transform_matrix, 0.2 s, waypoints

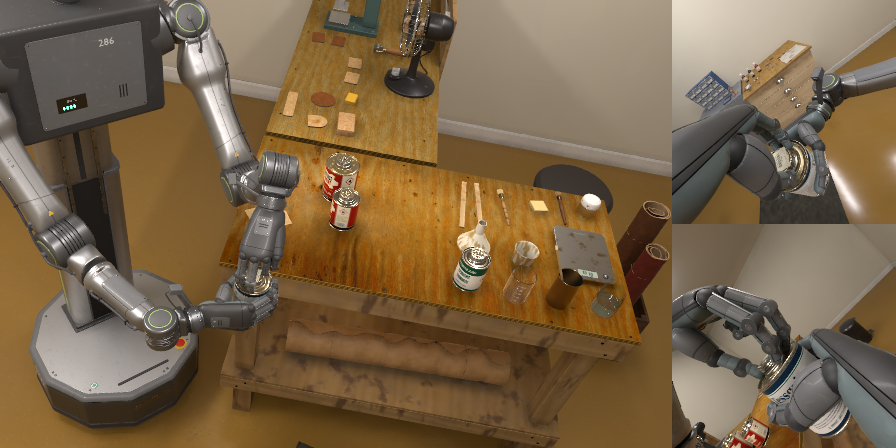R 647 149 1104, -44 90 -1, 90 44 4, 52, tips 18 19 147, 25 93 148, 5 85 148, -15 90 145, -32 106 130. L 656 120 1153, 0 -1 -100, -68 73 -1, 34, tips 16 -32 147, 30 -80 148, 6 -87 149, -12 -51 67, -26 -49 61. Camera 1425 -419 2250, -51 51 -70, 60 79 14
right matrix: -0.037 0.896 -0.442 0.647 -0.010 0.442 0.897 0.149 0.999 0.038 -0.007 1.104; gripper: 0.052; thumb: 0.018 0.019 0.147; index: 0.025 0.093 0.148; middle: 0.005 0.085 0.148; ring: -0.015 0.090 0.145; little: -0.032 0.106 0.130
left matrix: -0.730 -0.684 0.003 0.656 -0.684 0.730 -0.010 0.120 0.004 -0.009 -1.000 1.153; gripper: 0.034; thumb: 0.016 -0.032 0.147; index: 0.030 -0.080 0.148; middle: 0.006 -0.087 0.149; ring: -0.012 -0.051 0.067; little: -0.026 -0.049 0.061

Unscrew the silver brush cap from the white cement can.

right matrix: -0.042 0.906 -0.421 0.648 -0.020 0.420 0.907 0.147 0.999 0.047 0.000 1.103; gripper: 0.037; thumb: 0.020 0.061 0.137; index: 0.025 0.067 0.144; middle: 0.005 0.077 0.145; little: -0.032 0.102 0.131
left matrix: -0.670 -0.742 0.006 0.659 -0.742 0.670 -0.001 0.127 -0.004 -0.005 -1.000 1.153; gripper: 0.019; thumb: 0.027 -0.078 0.126; index: 0.025 -0.059 0.141; middle: 0.006 -0.056 0.136; ring: -0.012 -0.051 0.066
